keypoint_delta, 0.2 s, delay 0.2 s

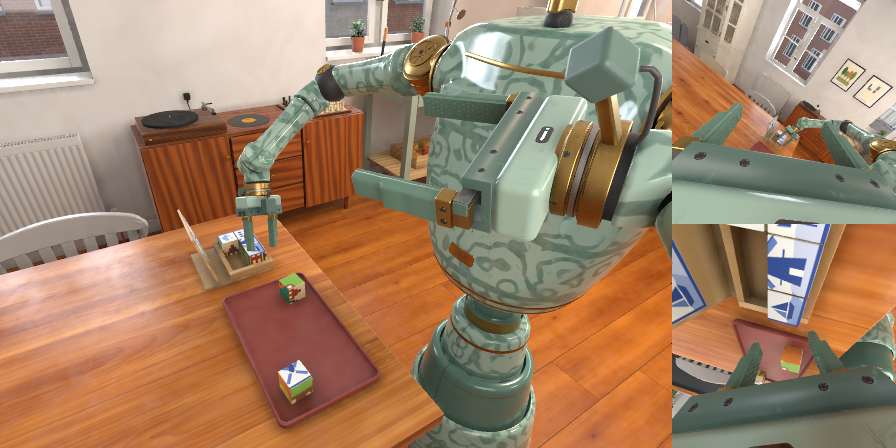R -185 564 805, 7 88 -48, 61 34 71, 64. L 60 117 320, -78 7 62, 57 -30 76, 110. Base. Camera 649, 0 53 85, 100 0 0

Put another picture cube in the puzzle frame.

R572502463483482487387508513 L500500500 B500500500
